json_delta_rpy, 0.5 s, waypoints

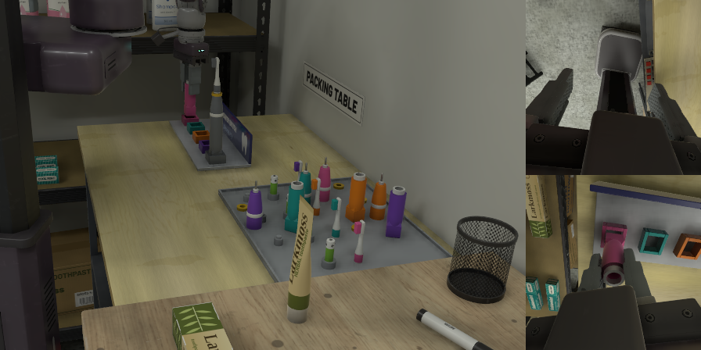R 540 -260 107, 0 1 -100, -77 -64 -1, 26. L 335 104 327, 0 0 -100, 0 -100 0, 94. Base. Camera -1050 -503 549, 92 3 -39, 5 -100 5

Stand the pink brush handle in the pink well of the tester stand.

{"right": {"position": {"x": 0.1, "y": -0.5, "z": -23.0}, "grip": 0.00}, "left": {"position": {"x": 0.4, "y": -0.1, "z": -0.2}, "rotation": {"roll": 0.0, "pitch": 0.1, "yaw": 0.0}}, "base": {"forward": 0.1, "left": 0.1, "turn_left": 0.0}}
